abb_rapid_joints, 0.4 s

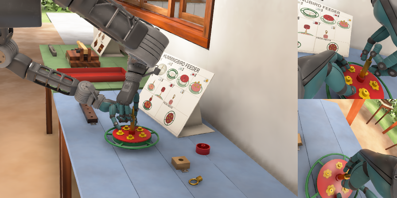R joints 55 20 -90 81 72 -89 -138, 426 -66 113, 27 11 -96, -89 -36 -29, 21, tips 15 29 125, 24 64 125, 6 64 125, -10 40 66. L joints -3 15 -35 80 73 -14 -8, 432 -17 56, 2 -78 -63, -99 5 -10, 52, tips 16 -14 125, 24 -80 125, 6 -80 126, -10 -40 66. Torso joints 552. Base. Camera -281 -1199 640, 54 78 -32, 83 -55 6
T_ROB_R: MoveAbsJ [54.8,19.6,-89.9,80.7,72.0,-89.0,-138.4], vmax, fine, tool0;
T_ROB_R: g_MoveTo 20.5;
T_ROB_R: Set_thumb [14.9,28.9,124.5];
T_ROB_R: Set_index [23.6,64.3,125.3];
T_ROB_R: Set_middle [5.9,64.5,125.2];
T_ROB_R: Set_ring [-9.8,40.2,66.1];
T_ROB_L: MoveAbsJ [-2.6,15.0,-35.1,80.3,73.2,-14.3,-7.9], vmax, fine, tool0;
T_ROB_L: g_MoveTo 51.5;
T_ROB_L: Set_thumb [15.9,-13.7,124.9];
T_ROB_L: Set_index [23.8,-80.3,125.1];
T_ROB_L: Set_middle [6.2,-80.2,125.5];
T_ROB_L: Set_ring [-10.1,-40.3,65.9];
Set_torso [551.5];
Set_base [0.0,0.0,0.0];

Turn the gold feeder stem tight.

T_ROB_R: MoveAbsJ [58.4,19.0,-96.6,84.0,66.7,-91.1,-162.6], vmax, fine, tool0;
T_ROB_R: Set_thumb [14.5,29.2,124.5];
T_ROB_R: Set_index [23.4,64.7,125.8];
T_ROB_R: Set_middle [5.9,64.9,125.3];
T_ROB_R: Set_ring [-9.8,40.2,66.2];
T_ROB_L: MoveAbsJ [-2.9,14.7,-35.3,79.1,72.9,-14.2,-8.1], vmax, fine, tool0;
T_ROB_L: g_MoveTo 51.6;
T_ROB_L: Set_thumb [7.2,-13.2,123.8];
T_ROB_L: Set_index [23.8,-80.7,125.1];
T_ROB_L: Set_middle [2.7,-78.2,126.2];
T_ROB_L: Set_ring [-10.1,-40.8,65.6];
